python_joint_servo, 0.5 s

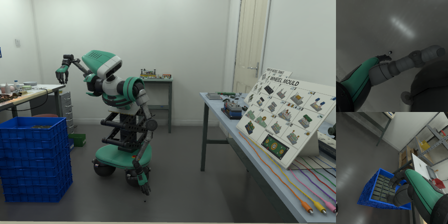R joints 112 134 -33 135 134 -81 1, 335 -344 912, 1 0 -100, 97 26 1, 24, tips 15 27 125, 23 66 126, 6 67 125, -10 40 66, -21 39 59. L joints 24 30 -53 55 15 -50 61, 190 321 110, -72 5 -69, -64 -44 63, 96, tips 123 -5 34, 31 -119 116, 4 -137 115, -18 -144 97, -40 -125 83. Torso joints 12. Base. Camera 1564 1185 1164, -87 -42 -26, -44 90 2
right.servo_j([1.958, 2.337, -0.574, 2.358, 2.339, -1.420, 0.020])
right.gripper.move(0.024)
right.move_thumb(0.015, 0.027, 0.125)
right.move_index(0.023, 0.066, 0.126)
right.move_middle(0.006, 0.067, 0.125)
right.move_ring(-0.010, 0.040, 0.066)
right.move_little(-0.021, 0.039, 0.059)
left.servo_j([0.413, 0.524, -0.918, 0.966, 0.262, -0.871, 1.061])
left.gripper.move(0.096)
left.move_thumb(0.123, -0.005, 0.034)
left.move_index(0.031, -0.119, 0.116)
left.move_middle(0.004, -0.137, 0.115)
left.move_ring(-0.018, -0.144, 0.097)
left.move_little(-0.040, -0.125, 0.083)
torso.move(0.012)
base.move(0.000, 0.000, 0.000)

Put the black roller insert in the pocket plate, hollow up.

right.move_middle(0.006, 0.066, 0.125)
left.servo_j([0.385, 0.479, -0.912, 0.862, 0.015, -0.677, 1.270])
left.move_thumb(0.123, -0.003, 0.034)
left.move_ring(-0.018, -0.145, 0.097)
left.move_little(-0.040, -0.125, 0.082)
